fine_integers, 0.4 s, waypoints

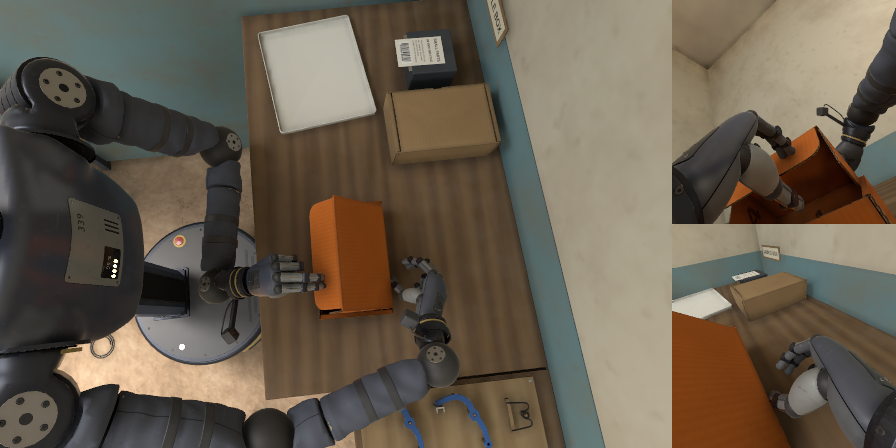R 630 -76 60, -43 51 -75, 76 65 0, 32, tips 15 23 124, 24 70 125, 6 70 125, -10 41 66, -21 39 59. L 450 -82 154, 98 -3 -20, -20 0 -98, 49, tips 8 10 123, 23 -53 125, 8 -55 124, -10 -43 56, -21 -42 51. Base. Camera 474 -149 902, 3 23 -97, 99 -12 0
63019,-7575,5981,-10208,-22286,-3951,3180,1522,2326,12445,2384,7004,12504,635,7007,12469,-970,4075,6570,-2096,3939,5941,44998,-8234,15399,-13407,13759,-11269,4910,786,1015,12269,2349,-5310,12501,757,-5479,12433,-997,-4294,5616,-2146,-4163,5080,0,0,0

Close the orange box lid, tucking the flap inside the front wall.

62851,-7505,7238,-10549,-22853,-3632,3666,1876,1790,12480,2378,7040,12485,627,7055,12481,-973,4077,6581,-2095,3968,5927,45460,-8301,14034,-15222,15657,-9718,4842,786,1079,12292,2363,-5164,12487,747,-5373,12418,-1021,-4234,5590,-2153,-4165,5108,1,0,-3
